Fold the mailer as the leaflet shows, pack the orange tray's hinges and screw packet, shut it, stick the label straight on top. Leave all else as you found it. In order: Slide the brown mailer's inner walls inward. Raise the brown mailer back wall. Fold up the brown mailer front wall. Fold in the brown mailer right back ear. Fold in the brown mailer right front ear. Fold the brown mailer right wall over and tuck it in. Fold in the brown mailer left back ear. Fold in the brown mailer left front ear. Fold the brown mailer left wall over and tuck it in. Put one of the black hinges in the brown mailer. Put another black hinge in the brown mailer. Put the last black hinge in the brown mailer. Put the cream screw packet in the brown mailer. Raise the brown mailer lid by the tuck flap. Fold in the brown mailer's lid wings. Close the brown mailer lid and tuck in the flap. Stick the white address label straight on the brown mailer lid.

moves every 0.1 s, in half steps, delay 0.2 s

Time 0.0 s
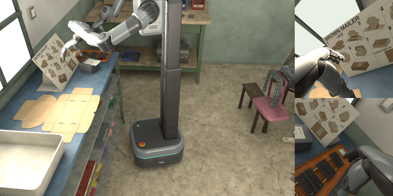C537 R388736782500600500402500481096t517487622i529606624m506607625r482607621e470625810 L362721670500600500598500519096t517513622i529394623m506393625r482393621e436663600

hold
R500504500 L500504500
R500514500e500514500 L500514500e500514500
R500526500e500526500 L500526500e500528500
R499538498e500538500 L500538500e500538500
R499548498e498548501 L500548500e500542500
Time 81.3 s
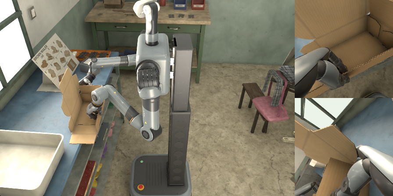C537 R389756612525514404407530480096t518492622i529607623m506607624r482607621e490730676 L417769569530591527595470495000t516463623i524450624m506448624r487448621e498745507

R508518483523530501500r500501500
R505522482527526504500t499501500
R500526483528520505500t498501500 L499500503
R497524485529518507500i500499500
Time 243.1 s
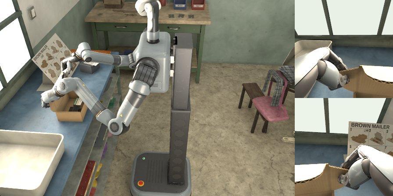C537 R356735632474586456412498547001t517534623i524549624m506555624r486561621e469732667 L353735560479586547593502537000t517463623i524449623m506443625r486436621e457734505

Rt502515495m500495498r500497499
Rt502515495i499492497 Lt502486495i499507497m500506498
Rt502516495m500494498 Lm500506497
Lt502485494i499509496m500508497r500502500
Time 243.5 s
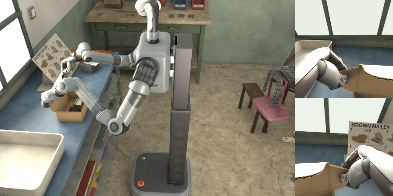C537 R356735632474586456412498547000t516535623i524549624m506554624r486560621e469732667 L352735560479586547593502537000t517462623i524449624m506443625r486437621e457734505

hold
L502498499
hold
hold
R509498499500516500500 L509498499502484499500e502502506
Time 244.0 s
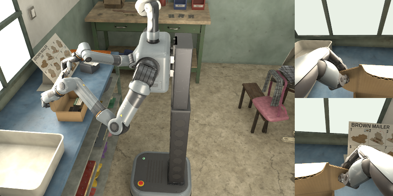C537 R356735632474586456412498547000t516535623i524549624m506554624r486560621e469732667 L353735560479586547593502537000t517462623i524449624m506444625r486438621e457734505

R515498497500532500500 L517498500502468499500
R520498494500536500500 L521498503500462500500
R520500491498536501500 L522498507500462500500i499507497r500502499
R523502487497536499500 L523500513502466499500
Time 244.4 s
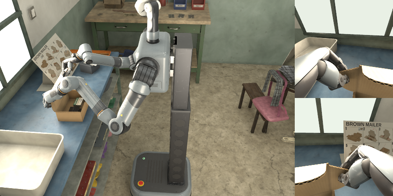C537 R358735632467586461422498562000t516535623i524548624m506554625r486561621e470735663 L355735560471586542584502554000t516463623i524450623m506444625r486437621e458736509

R524500479499532498500e499510470 L527500518502468499500
R524500467500526500500e495508472 L527498530502472499500
R521500457500522500500i499489495e493506468 L525498541503480501500
R514500449497516499500 L518498548501486502500t504487496i499511496
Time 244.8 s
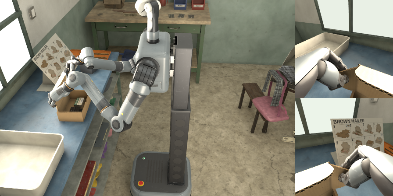C537 R362735630459586469438498578000t516537623i524550624m506554625r486559620e471737658 L359735562462586535570502572000t516461622i524448624m506444625r486438620e459737515

R507502449498510501500t502513495i499487494m500497498 L512500550501490502500e482494520
R514508457500502514500m500501500 L519508538502496513500i499513495m500501499e504502492
R525516466502496528500t498511496i499482493m500499500 L527516525502502528500t499487495i499516494m500498501e539514471
R533524473501494533500t498513495i498481494m500499500 L536522521504506534500e555518463
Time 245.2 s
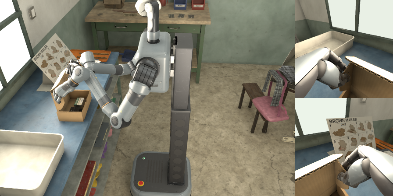C537 R365735623453585475449497586000t520538623i524558627m506550622r486558620e470738652 L363735569456585530560503580000t521461623i525440627m506450623r486439620e458738521

R532528476499494534500 L537526519504508534500t498487494m500501499
R530530477499492534500 L531530518504508534500
R527534479500490536500 L530532516502508535500
R525538480502492535500 L528534517502508535500
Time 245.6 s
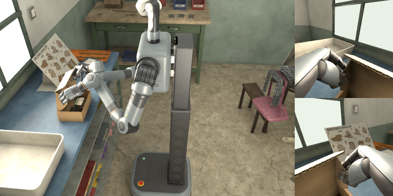C537 R371738621432570478453482587000t521540622i525562628m506551623r486558620e483742656 L370738569435570529556518581000t522458622i525437627m506447623r486439620e468741513

R523540480501492533500 L526538516502508535500
R521542481501490533500 L523540516501508533500
R518544480501490533500e521492527 L520542515501510533500e510494472
R516544482502492532500 L518542516501510533500e499492477
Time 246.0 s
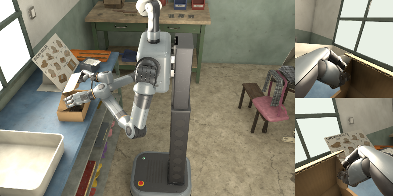C537 R378744621414547479461467586000t522541622i525563628m506552624r486558620e499742662 L376744569417547529548533581000t522458622i525437627m506447623r486439620e479742505

R514544481504490531500 L516540516501508530500
R507530481502490518500 L508528516501508519500
R499516481501490504500
hold
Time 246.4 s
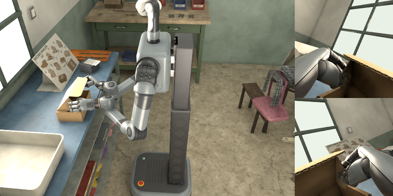C537 R381750621406527479469458585000t522541622i525563628m506552624r486558620e500741665 L380750569409527530539542582000t522458622i525436627m506447623r486439620e480741502

hold
R495506486t497509496 Lt498491496i499516495
R495506489t497506497i498479493m500499499 L499502513t499497499i500506499m500501500
R497506492t496504498i498481494r500501500 L498502511t500501500i500499500m500499500r500499500
R498506494t496503499i499482495 L497502507t500502500m500499500r500498500
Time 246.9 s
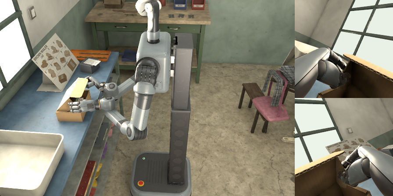C537 R381750621406526479469458585000t522541622i525563628m506552624r486558620e500741666 L380750569409527531540542582000t522458622i525435627m506447623r486439620e480741502

R498506497t497502499i499485495m500501500 L499500503497506499500t499502500i500501499m500498500r500497500
R499506498i499486496m500501501r500501501 L505498497t499502500i500502499m500497500r500497500
Rt498502499 L529490485t499506500i500498498m500493500r499494500
Ri499488497 L551480475497502499500t496516501i501492498m500487501r499489501
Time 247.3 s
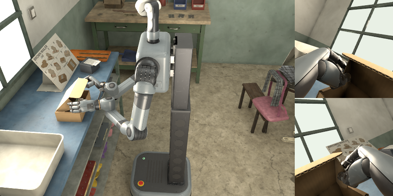C537 R381750621406527477468458585001t520539622i525561627m506552623r486559620e500740667 L380751569409527533542542581006t522460622i525431628m506446623r486438620e480741501

Rt498502500r500499500 L549476472493504490500t496520501i501489497m500487501r499488501
L532474476488506479500t496522501i501488497m500482501r499486501
Rt499503499 L518474483485506474500t498519501i501489499m500481501r499485501
L508474487483508471500t499512500i501494500r499486500e509488477
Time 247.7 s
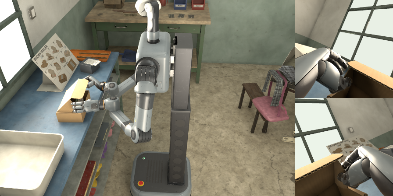C537 R381750621407527476467458584002t519537623i524559627m506553624r486559621e500740667 L389746564412533534546542578033t519477623i526422625m506432624r485425621e488738492

L505474489484508470500i500498501m500492500r499493500e500490483
L505474489484508470500r500499499
Ri499491497 L505474489483508471500r500503500
L505474489483508471500
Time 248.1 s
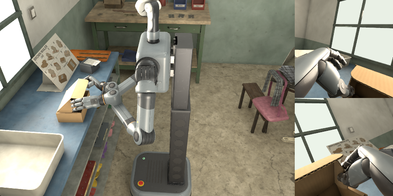C537 R381750621407527476466458584002t519537623i524558627m506553624r486559621e500740667 L391742562422553534558540571060t517492623i527414624m506415625r484411621e489736489

Rt500504499 L503474491484508470500
L504474492484508470500e466500506
L503474493483508471500e456500510
L501476497484508470500e452502518
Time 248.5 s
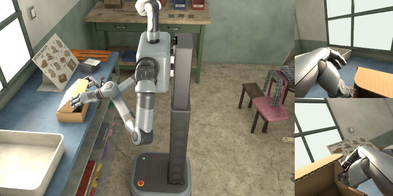C537 R381750621407527476466458584002t520537623i524558627m506553624r486559621e500740667 L393736560442575530573532561061t517492623i527415625m506414625r484414621e485735488

L495478511491514472500
L488480525497522478500
L483480536502528482500
L479480543506530484500
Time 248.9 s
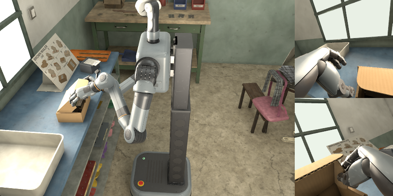C537 R381751621407527476466458584002t520537623i524558627m506553624r486559621e500740667 L394732560460588526582522553061t517492623i527415625m506414625r484414621e477735491

L475482546508528483500
L474484547508528483500
L475484548509530484500
L477486547509530484500e452486523
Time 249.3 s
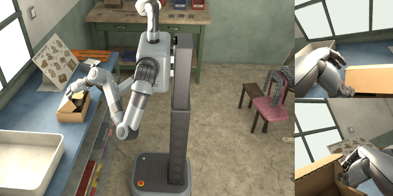C537 R381751621407527476466458584002t520537623i524558627m506553624r486559621e500740667 L390728571482591537595506531061t517492623i527415625m506414625r484414621e464735498

L479492543508528483500
L480502538507524486500
L484514533507520488500
L486526526504516492500
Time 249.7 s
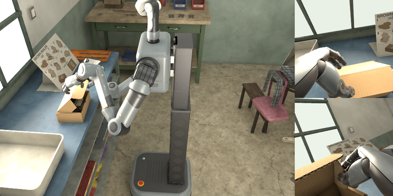C537 R381751621407527476466458584002t520537623i524558627m506553624r486559621e500740667 L385726582502590544599493510061t517492623i527415625m506414625r484414621e455732504

L489532522504512492500
L490532521504512492500
L495520513
L498506504
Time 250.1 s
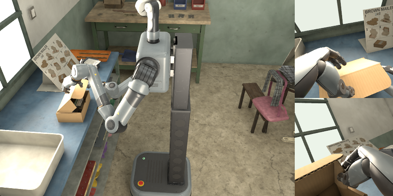C537 R381751621407527476466458584002t520537623i524558627m506553624r486559621e500740667 L383730587513588546599486498061t517492623i527415625m506414625r484414621e453732505

hold
hold
hold
hold
L499500498
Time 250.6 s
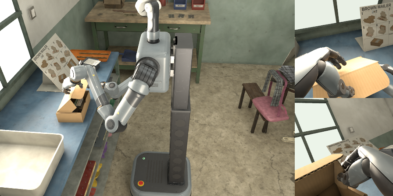C537 R381751621407527476466458584002t520537623i524558627m506553624r486559621e500740667 L383733589516587547599484495061t517492623i527415625m506414625r484414621e453732506

hold
L499502498
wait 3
R500504500t499502500i500495499 L505506497500500507500
R499504503t500501500i500499500 L508512494500498517500
